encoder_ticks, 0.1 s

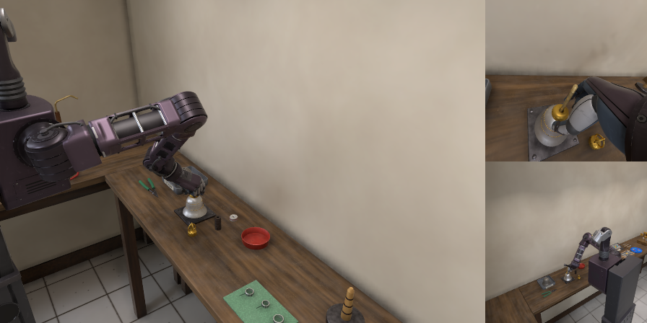R joints 102 15 -140 115 -137 72 -6, 494 -72 91, 26 24 -94, 68 -74 0, 26, tips 12 12 105, 12 66 105, 5 37 61, -9 35 53, -18 34 48. Torso joints 698. Base. Camera -146 -967 768, 62 64 -46, 72 -69 1
3204,2224,456,3352,487,2864,1979,26,12,12,105,12,66,105,5,37,61,-9,35,53,-18,34,48,698,0,0,2048

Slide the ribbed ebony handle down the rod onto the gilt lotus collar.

3242,2252,457,3398,496,2871,1972,26,12,12,105,12,67,105,5,37,62,-9,35,54,-18,34,48,698,0,0,2048
